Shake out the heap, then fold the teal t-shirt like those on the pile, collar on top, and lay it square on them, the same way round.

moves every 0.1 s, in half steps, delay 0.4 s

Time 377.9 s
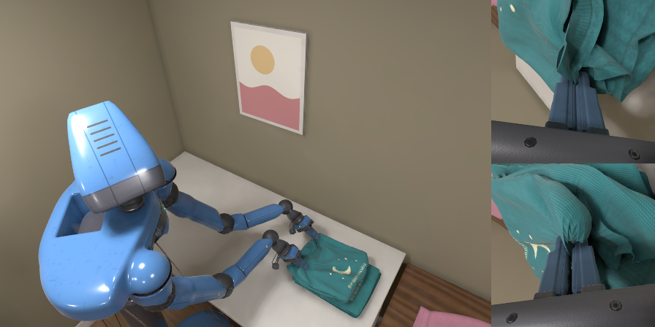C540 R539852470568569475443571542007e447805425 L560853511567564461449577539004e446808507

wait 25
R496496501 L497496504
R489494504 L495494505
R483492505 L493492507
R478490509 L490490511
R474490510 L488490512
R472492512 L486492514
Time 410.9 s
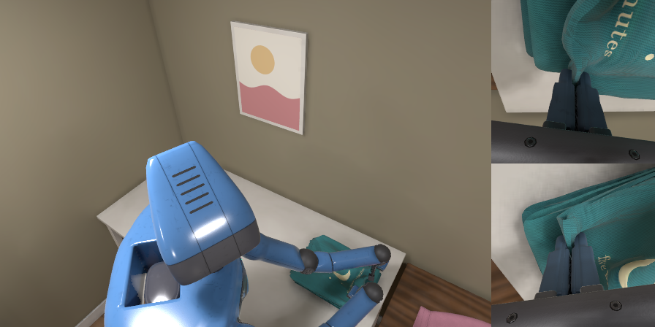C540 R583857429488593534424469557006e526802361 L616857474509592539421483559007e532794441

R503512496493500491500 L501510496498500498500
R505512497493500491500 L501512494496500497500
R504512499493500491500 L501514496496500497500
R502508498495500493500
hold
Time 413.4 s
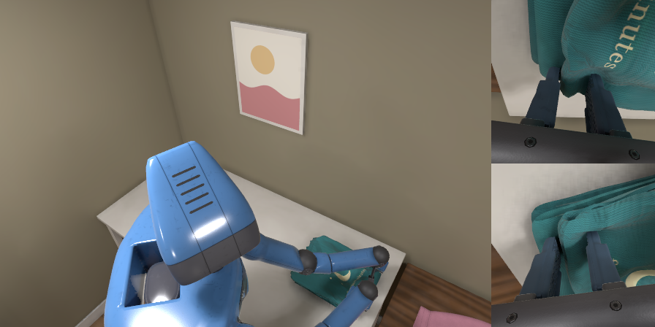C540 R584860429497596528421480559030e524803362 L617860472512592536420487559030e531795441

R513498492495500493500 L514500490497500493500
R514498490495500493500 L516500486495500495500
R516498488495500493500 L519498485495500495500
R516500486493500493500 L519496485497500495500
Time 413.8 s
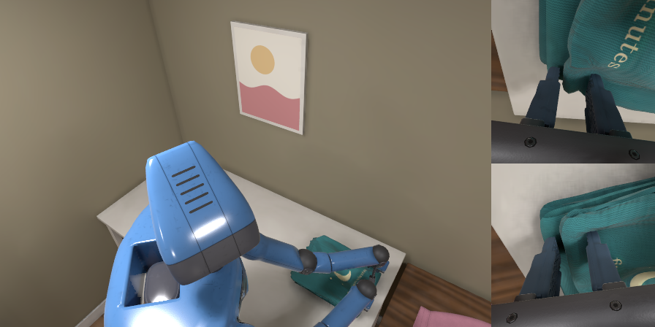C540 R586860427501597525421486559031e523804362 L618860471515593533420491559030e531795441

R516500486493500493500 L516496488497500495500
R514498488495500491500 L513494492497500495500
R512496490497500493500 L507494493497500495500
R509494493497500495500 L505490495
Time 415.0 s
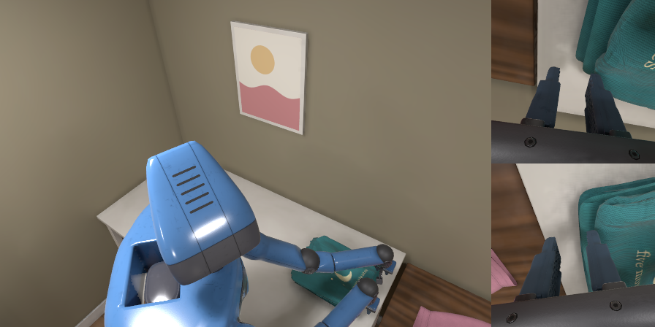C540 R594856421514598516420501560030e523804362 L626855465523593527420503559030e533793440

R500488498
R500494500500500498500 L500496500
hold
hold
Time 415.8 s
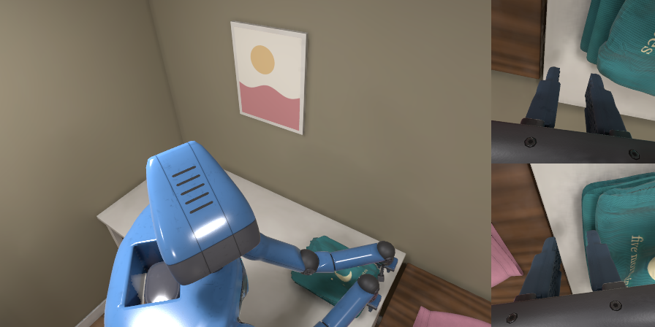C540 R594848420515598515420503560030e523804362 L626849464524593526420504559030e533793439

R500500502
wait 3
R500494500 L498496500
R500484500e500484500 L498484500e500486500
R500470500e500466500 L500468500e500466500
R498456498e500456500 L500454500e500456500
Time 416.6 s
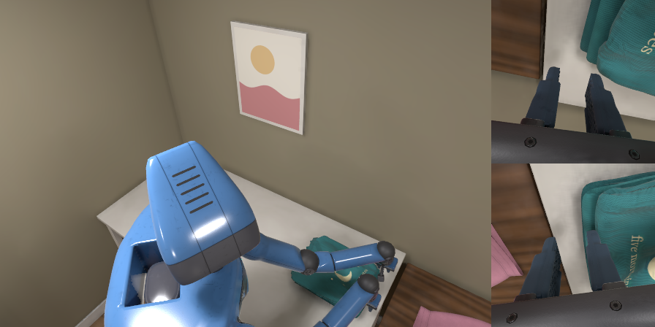C540 R594849420515598515420503560030e523804362 L626849464524593527420504559030e533793439

R498446498e502456500 L498446500e500456500
R498448500e502456502 L498448500e500458500
R498454500e502458502 L500454500e500458500
R500458500e500458500 L500460500e500458500
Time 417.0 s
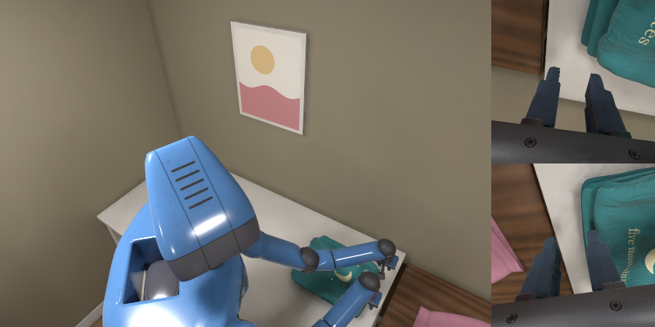C540 R594844420515598515420503560030e523800362 L626844464524593527420504559030e533790439

R500458500e502458500 L500458500e500458500
R500458500e500458500 L500458500e500458500
R498462500e500458500 L500462500e500458500
R498474500e498460500 L498474500e500460500
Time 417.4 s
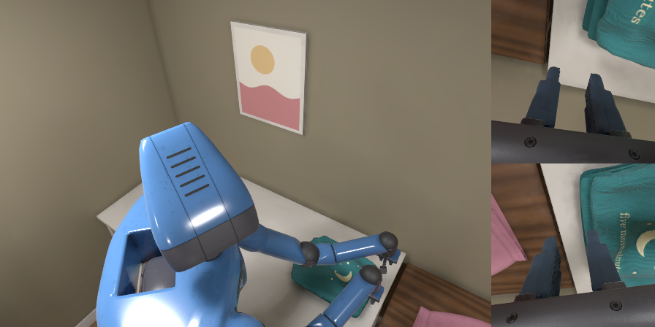C540 R594833420515598515420503560030e523791362 L626833464524593527420504559030e532781439

L500488500
R500498500 L500498500
hold
hold
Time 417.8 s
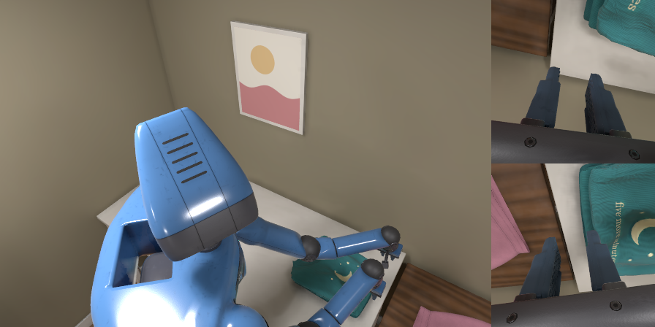C540 R594824420515598515420503560030e523781362 L626825464524593527420504559030e533771439

hold
R488494496500496500540 L486494498500500500540
R473490490502490500540 L470490497502500500540
R454486482506484499540 L452484494502500498540
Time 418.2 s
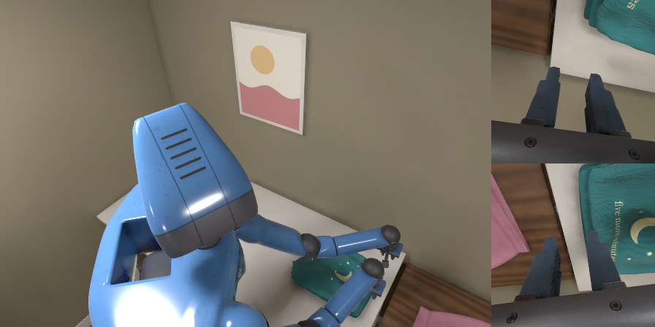C540 R594824420515598515420503560030e523779362 L626824464524593527420504559030e533768439

R441482478508478499540 L436478494502500498540
R429478474508474499540 L422476491504500501540
R426476471509472497528 L416476490504500501500
R424478471509470497500 L416476492504500501500
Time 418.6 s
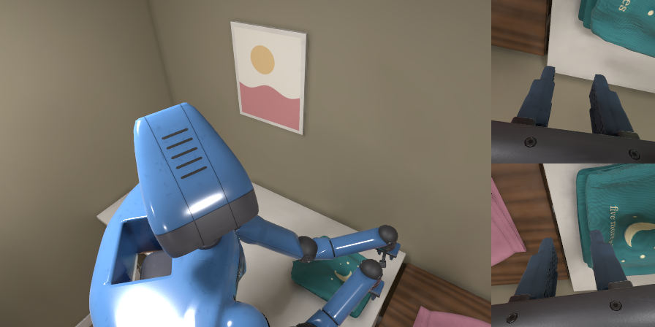C540 R590822419514598517417503556044e521781360 L622823464524593527420503559047e530772439

R423478473508470499500 L418476495504500501500
R429478474508472501500 L422478493504500501500
R435480475508476501500 L430482493504500501500
R450486482506482499500 L448486495504500503500
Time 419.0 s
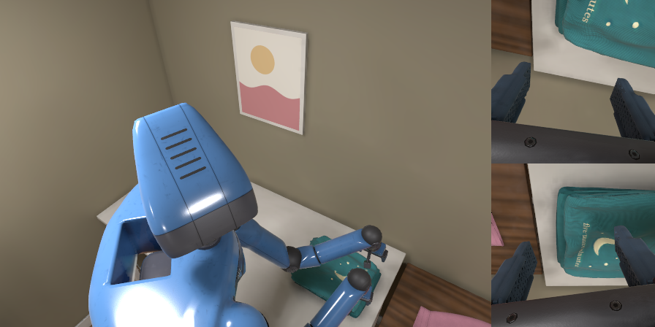C540 R575818413512596526408501538091e511790352 L605818462525592529420503560093e516784437

R467492489504486499500 L466490496
R485496495 L484494499
hold
R502500500500500502500
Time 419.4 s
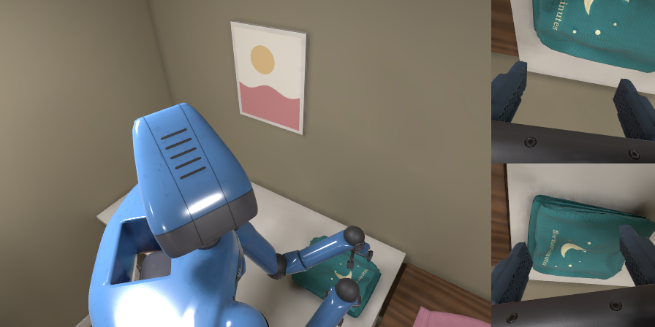C540 R560813407507594534402500520094e501795344 L589813460525591532420501560094e503792435

hold
hold
hold
hold
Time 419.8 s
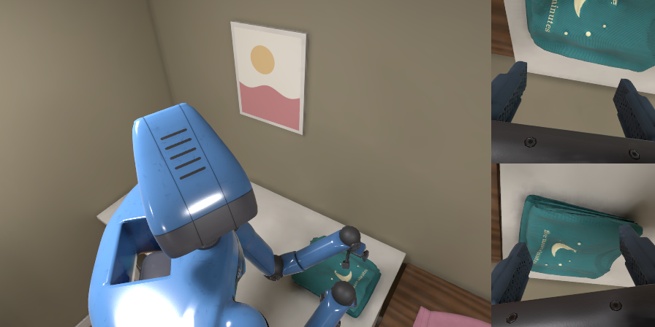C540 R557812406506593535401501515094e499796342 L586812460524591532420500560094e500793435

hold
hold
hold
hold
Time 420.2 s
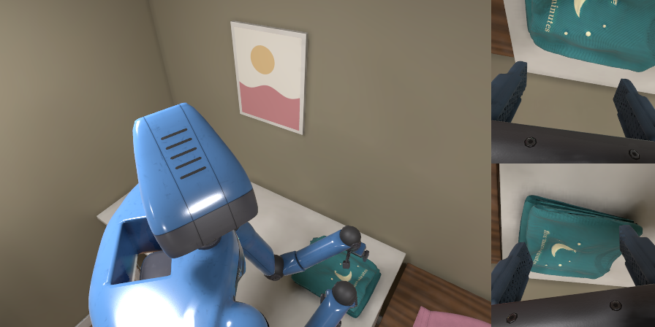C540 R557812406505593535401500515094e499796342 L586812460524592532420500560094e500793435

hold
hold
hold
hold
hold
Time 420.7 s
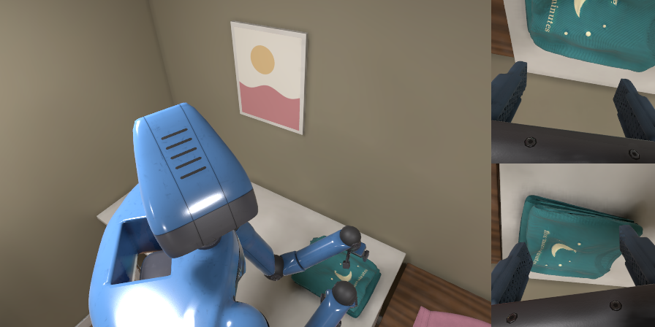C540 R557812406505593535401500515094e499796342 L586812460524592532420500560094e500793435

hold
hold
hold
hold
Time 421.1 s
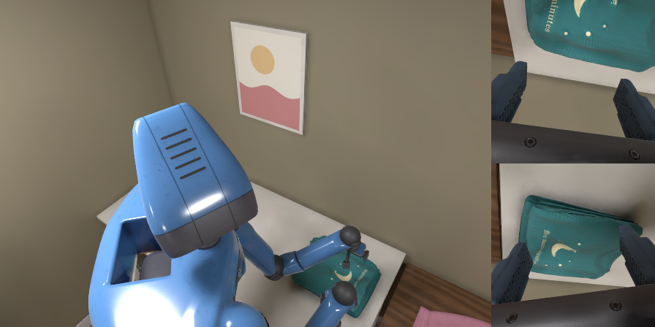C540 R557812406505593535401500515094e499796342 L586812460524592532420500560094e500793435

done
